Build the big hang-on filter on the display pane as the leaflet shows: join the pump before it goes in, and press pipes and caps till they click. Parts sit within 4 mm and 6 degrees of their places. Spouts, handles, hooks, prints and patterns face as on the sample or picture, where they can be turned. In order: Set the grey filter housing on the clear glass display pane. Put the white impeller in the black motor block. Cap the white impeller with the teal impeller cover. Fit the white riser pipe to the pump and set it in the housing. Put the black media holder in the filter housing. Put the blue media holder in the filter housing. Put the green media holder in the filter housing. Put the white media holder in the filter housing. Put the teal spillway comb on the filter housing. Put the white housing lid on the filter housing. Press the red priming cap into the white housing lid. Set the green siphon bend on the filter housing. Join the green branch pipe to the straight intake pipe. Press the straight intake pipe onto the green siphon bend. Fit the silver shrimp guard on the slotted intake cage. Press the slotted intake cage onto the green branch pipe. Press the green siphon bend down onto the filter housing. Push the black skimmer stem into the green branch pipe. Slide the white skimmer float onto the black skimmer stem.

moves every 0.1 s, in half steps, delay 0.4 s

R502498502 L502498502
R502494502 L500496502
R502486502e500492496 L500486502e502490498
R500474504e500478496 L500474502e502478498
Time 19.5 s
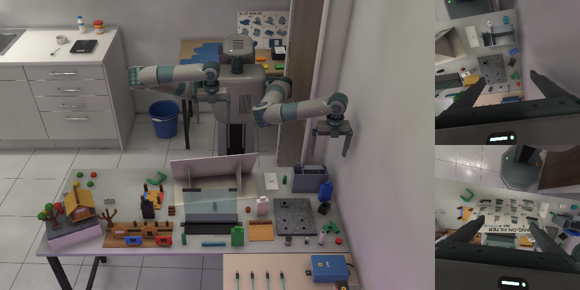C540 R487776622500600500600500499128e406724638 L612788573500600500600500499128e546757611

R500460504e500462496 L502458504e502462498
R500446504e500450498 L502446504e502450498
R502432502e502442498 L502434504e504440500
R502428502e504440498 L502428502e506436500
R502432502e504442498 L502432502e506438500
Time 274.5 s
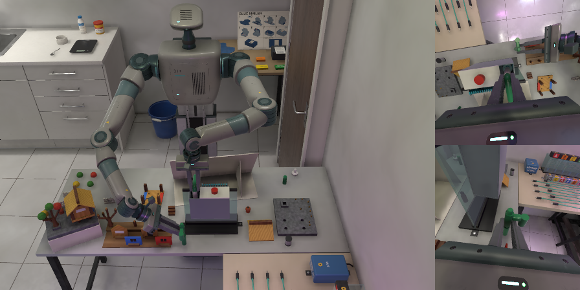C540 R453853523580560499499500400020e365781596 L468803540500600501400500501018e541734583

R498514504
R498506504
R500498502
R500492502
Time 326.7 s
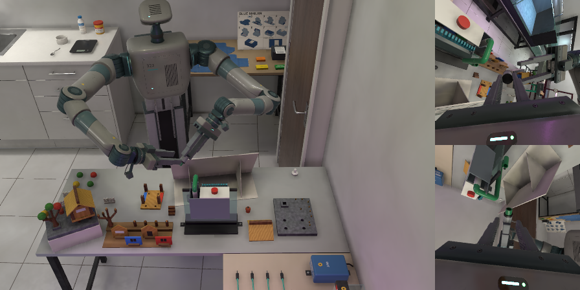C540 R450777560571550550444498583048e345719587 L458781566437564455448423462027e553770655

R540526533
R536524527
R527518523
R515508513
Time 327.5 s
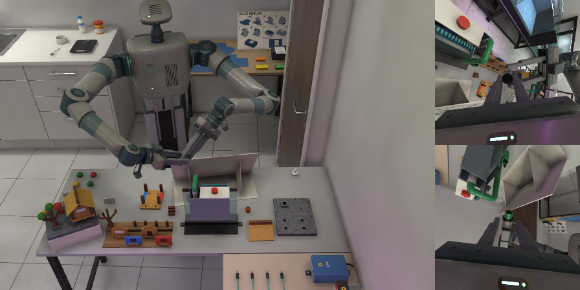C540 R458782566571550549444498583048e348721586 L458781566437564455448423462027e553770655

R499498504500498500460
R499498504500498500460
R499498502500500500460
R497498503500500500490 L499498502499500498500
R497498503500500500490 L499498502499502498514
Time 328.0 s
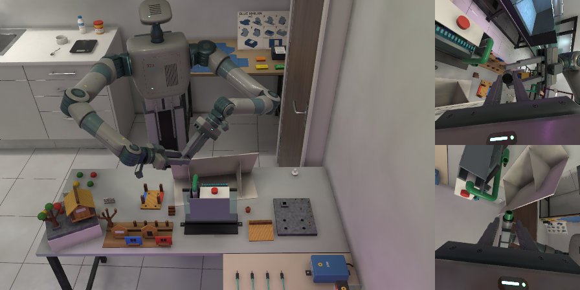C540 R458782566571550549444499583048e348721586 L458781566437564455448423462027e553770655

R497498503500500500490
L499498502500500500500
hold
R499498504502500501500 L501496504
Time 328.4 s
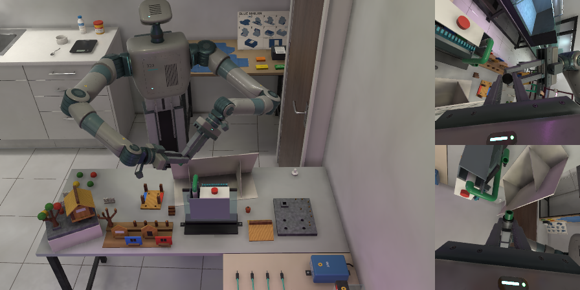C540 R458782566571550550444498582027e349721586 L458781566438564455448423462027e553770655

R498498508506502500500 L506490508
R492496512515506500500 L515486513501498502500
R488494519525510501500 L526486516507496506500
R484494524533514502500 L536492519513492512496
R486498527541516502500 L543502517520488518500
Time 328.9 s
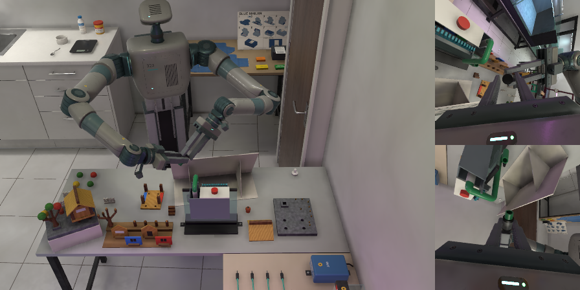C540 R458782566571550550443498582027e348721586 L459781566438564455448423463042e553769655

R487504523545518503500 L544514513524484524500
R490512518548518502500 L545522509529480530500
R494518513548518502500 L544528507531478530500
R495524509548520502500 L544530507532478533500
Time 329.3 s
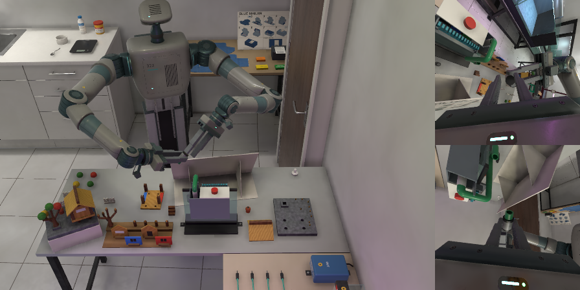C540 R456782569573544552448486584027e346723586 L463779568436564456452423458038e556769657

R498528506548520502500 L544532507533478531500
R499530504548520502500e499552498 L544530507532476533500
R499530504548518502500e500556500 L544530507532476533500
R499530502548520502500e498552501 L544530507532476533500
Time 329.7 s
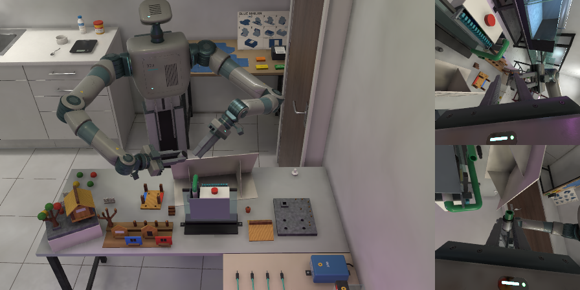C540 R455784571578531554457463583027e342729586 L470783570431560459469425442038e559772663

R499530502548520502500e495554503 L544530505533478531500
R499532502548520502500e493558504 L544530505533478531500
R498532501548518502500 L544530505533478531500
R498530499548518502500 L543530504532478533500
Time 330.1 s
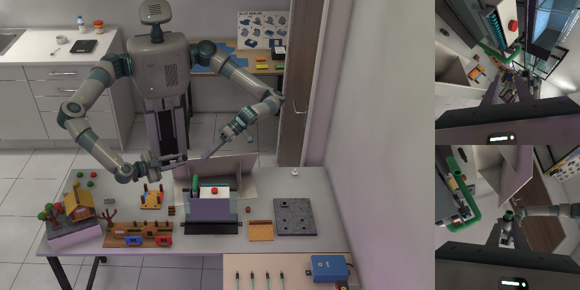C540 R455789572584517552466442574027e340737586 L477788570426554460491433426038e561777670

R498530499548520502500 L535528500532478533500
R500532500549520504500 L524526497532476533500
R498532499549520504500 L505522491531476530500
R498532499548520502500 L484520485533476531500
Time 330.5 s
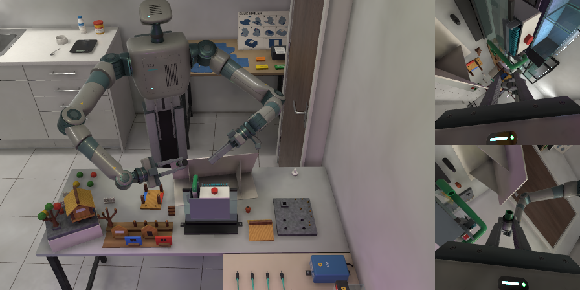C540 R455795572589506546474424559027e338746587 L485793571422548460512448415038e563781676

R496532499548520502500 L467516478533478531500
R498534499548520502500 L456516474532478533500
R497534497548518502500 L454514473529480530500
R499534498548518502500e490536514 L453514475525482526500
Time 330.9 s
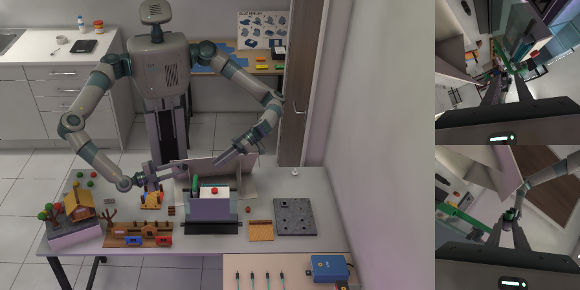C540 R455800571593496536482410539027e335753589 L488798570419541458531468410038e563785680

R497534497548520502500 L459510477519486520500
R497534497548520502500 L464510481513490512500
R496536499548520502500 L471506485
R497536497548520502500 L480504492503496503500
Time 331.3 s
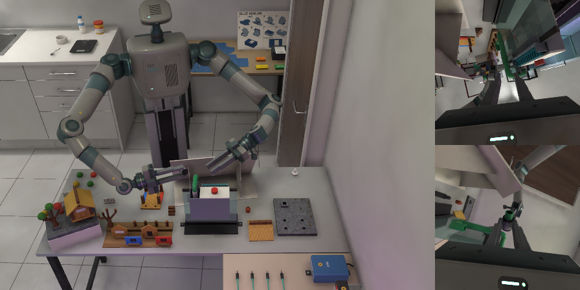C540 R455806570597489522486402512027e331762592 L481801565418534454546492412038e559790678

R498538499549518504500 L487502494
R497538497549518504500
R497538497547518504500
R497538497548520502500
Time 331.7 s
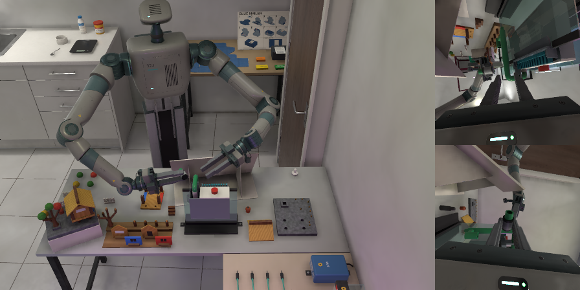C540 R455811570599486510487401490027e329767593 L476802562418532453550500413038e557791676

R497538497548520502500e488532517
R496538499548520502500e491532516
R496540499548520502500e489526515
R496540499548520502500e488530517
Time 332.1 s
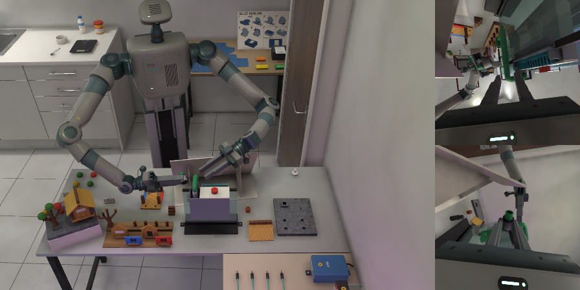C540 R454818569599488494486408463027e325774597 L475803561418532452551501414038e556792675

R496540499547520504500
R496542499547518504500
R496542499547518504500
R496542501549518502500
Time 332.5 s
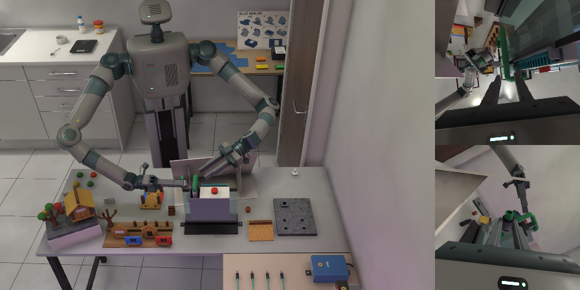C540 R454824568598491482482419444027e323777599 L475803561418532452551501414038e556792675

R494542500549520502500
R494542500548520502500e496522513
R494542500547520504500
R496542501547520504500
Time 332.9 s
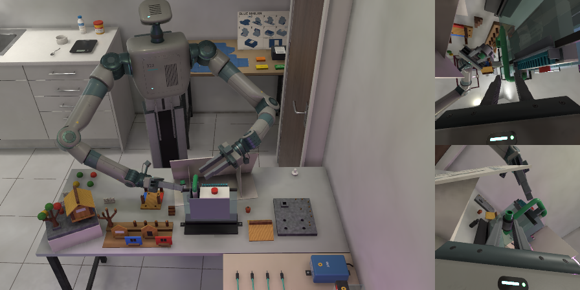C540 R453832568595501469476439425027e321783603 L475803561418532452551501414038e556792675

R495542503548520502500
R494544505548518502500
R495544503548518502500e516494490
R495542503547518504500e519486485
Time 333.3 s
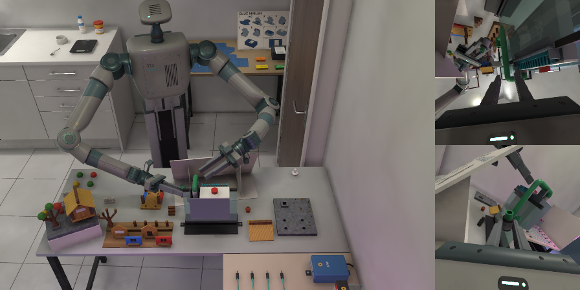C540 R453838567592510461469457415027e320786605 L475803561418532452551501414038e556792675

R502542499545518503500e527486481
R514542494539516503500
R532540485530512503500
R550536473520508502500
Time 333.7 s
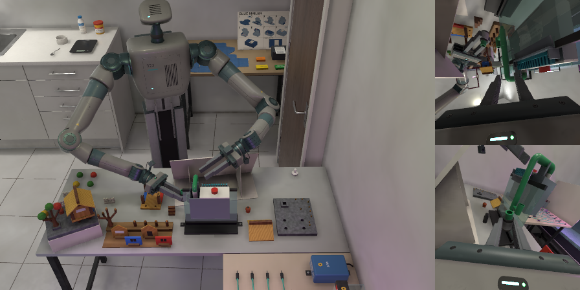C540 R452846567587522456460480410027e320787606 L475803561418532452551501414038e556792675

R563528465
R567518464
R560510468
R547502475
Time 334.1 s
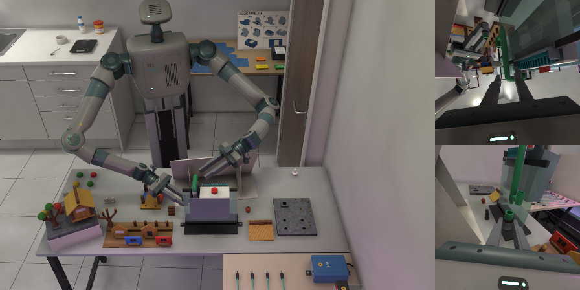C540 R455852566583533455453498412027e325786603 L475803561418532452551501414038e556792675

R535498481
R522496490
R510496495
hold
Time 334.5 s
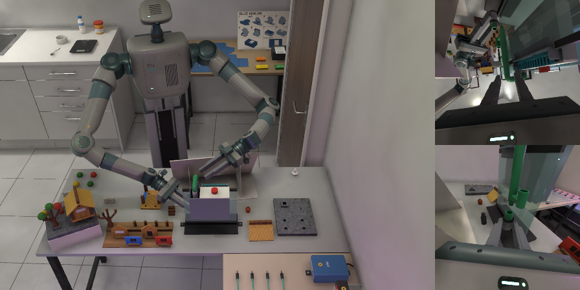C540 R465856560582534455452501412027e336788601 L476803561418532452551501414038e556792675

hold
R499496502
hold
hold
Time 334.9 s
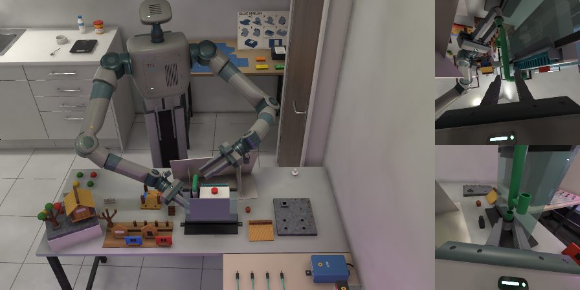C540 R469856558582534455452501412027e341789599 L476803561418532452551501414038e556792675

hold
R499498502
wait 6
R500496500 L494502500498500499490
R500494500502500501500 L488508498496500499500
R500492500 L475514492496500501500
L467518486496500501500
L460516480
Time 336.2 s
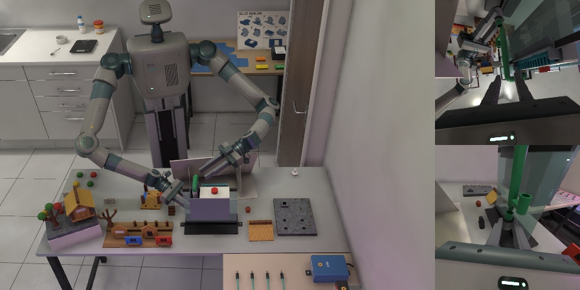C540 R469856558582534455452501412027e341788599 L475803561418532452551501414038e556792675

L460514480
L469510484
L478506491
R499498502 L487502496
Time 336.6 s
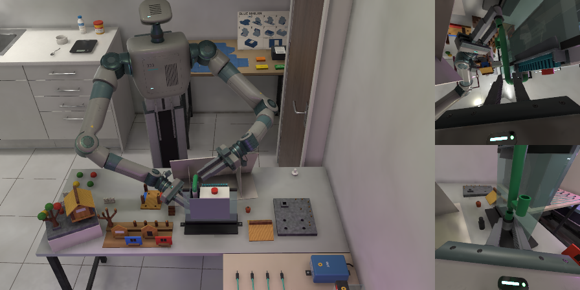C540 R469855558582535455452502412027e341788599 L472805560418530452551499414028e554794674

hold
hold
hold
L499498502500500500472
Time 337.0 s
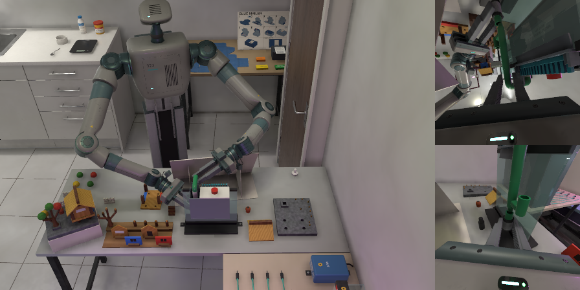C540 R469855558582535455452502412027e341787599 L467807557418530451550498414028e551795670

hold
hold
hold
L498498501
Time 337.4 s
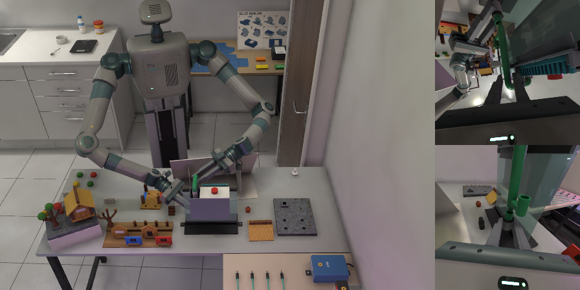C540 R469855558582535455452502412027e341787599 L467807557418530451551498414026e550795670

hold
L496496501502500499500
L495494503504500499500
L493494502
L496494501504500501500
L496496501
hold
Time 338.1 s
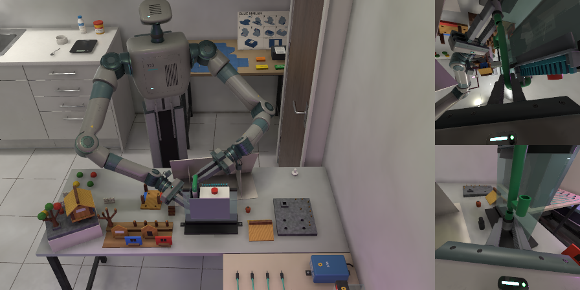C540 R469855558582535455452502412027e341787599 L466807557418531452551499414018e550795669

hold
hold
hold
hold
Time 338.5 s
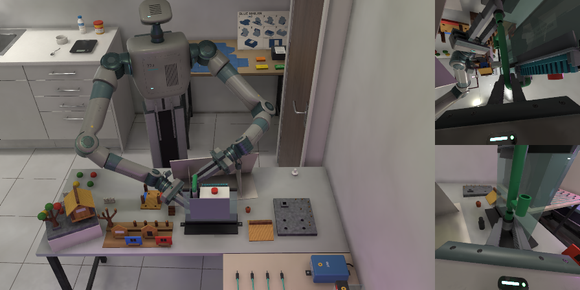C540 R469855558582535455452502412027e341787599 L466807557418531452551501414018e550794669

hold
R499492502
R499486502
R499480502
R499478502
R499480502
R499482502e505480489
Re507484492
hold
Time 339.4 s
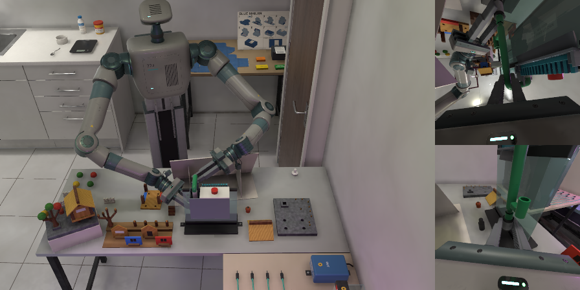C540 R469854557582535455452502413027e341786598 L466807557418531452551501414018e550794669

R499494502
hold
hold
hold
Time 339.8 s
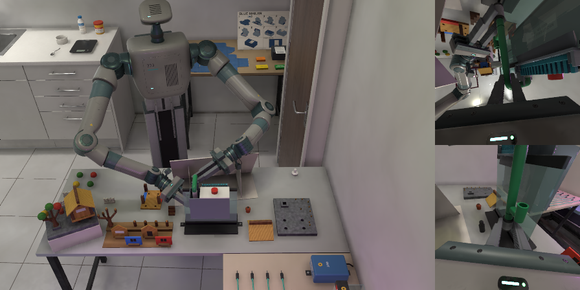C540 R469851557582535455452502412027e341783597 L466807556418531452551501414018e550794669

hold
hold
R498494499
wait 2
R498494501
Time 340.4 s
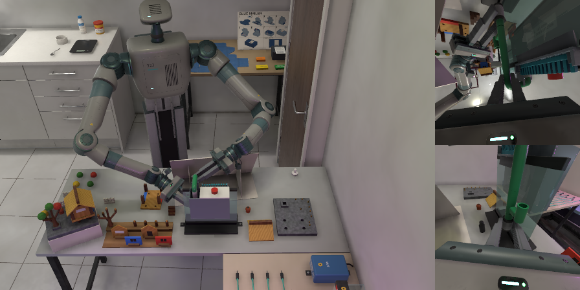C540 R469851557582535455452502412027e342783596 L466807556418531452551501414018e550794669

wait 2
R499484502 L497512503
R499472502 L497524503
R499460502 L497536503
R502452501 L496546505
R504452499497500497500 L496550505
R507454498 L496548507
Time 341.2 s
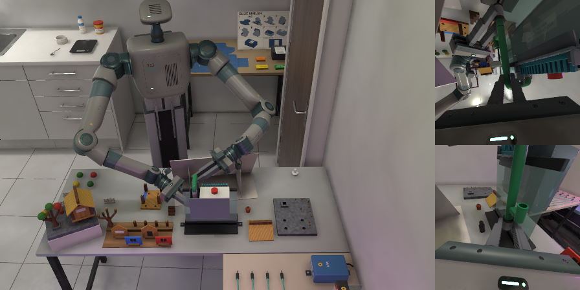C540 R469851557582536455452502413027e342782596 L466806556418531452551501414018e550794669

R509468497 L496536507
R511482497 L496522507503500489500
R509492497 L496512507
R504502499 L494504507
